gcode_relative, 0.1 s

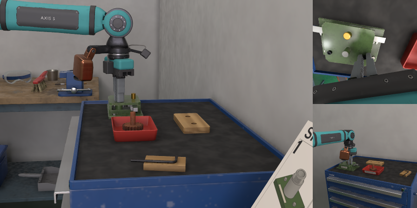R 690 -125 1017, 0 0 -100, 28 -96 0, 9. Camera 493 -1310 1277, 25 94 -23, 97 -25 1

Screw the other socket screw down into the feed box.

G91 G1 X0.0 Y0.0 Z0.0 A0.0 B0.0 C0.0 S18.8
